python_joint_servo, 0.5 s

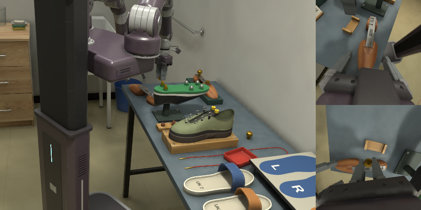R joints -30 57 32 58 -1 33 -143, 471 49 916, 1 0 -100, -10 -100 0, 23. L joints 21 79 17 63 -137 -59 19, 433 191 872, -17 -69 -71, -97 25 0, 94. Torso joints 871. Base. Camera -788 -990 1563, 69 57 -44, 67 -74 10
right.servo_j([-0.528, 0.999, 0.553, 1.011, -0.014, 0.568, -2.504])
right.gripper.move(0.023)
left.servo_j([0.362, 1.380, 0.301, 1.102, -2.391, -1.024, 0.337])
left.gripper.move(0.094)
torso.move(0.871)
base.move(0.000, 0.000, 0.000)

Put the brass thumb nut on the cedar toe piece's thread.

right.servo_j([-0.725, 1.100, 0.536, 0.946, 0.011, 0.550, -2.814])
right.gripper.move(0.000)
left.servo_j([0.360, 1.380, 0.301, 1.102, -2.389, -1.023, 0.338])
